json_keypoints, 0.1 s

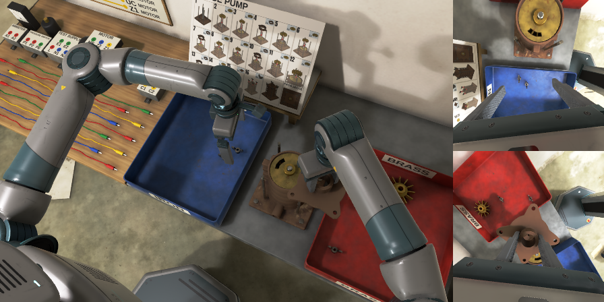R 606 -252 1090, 0 1 -100, -81 58 1, 50. L 611 19 1036, 0 -1 -100, -93 -36 0, 128. Base. Camera 272 -333 1980, 28 33 -90, 57 -81 -12
{"right": {"points": [606.9, -252.6, 1209.8, 634.9, -272.1, 1089.6, 578.1, -231.5, 1090.1]}, "left": {"points": [610.7, 19.3, 1155.8, 541.9, -7.8, 1035.8, 680.1, 45.3, 1035.9]}, "base": [0.0, 0.0, 0.000]}

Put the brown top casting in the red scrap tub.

{"right": {"points": [594.7, -324.9, 1202.7, 618.2, -341.8, 1082.5, 569.8, -307.0, 1083.0]}, "left": {"points": [613.4, -41.5, 1185.7, 542.2, -61.4, 1065.7, 685.0, -22.5, 1065.7]}, "base": [0.1, 0.1, 0.001]}
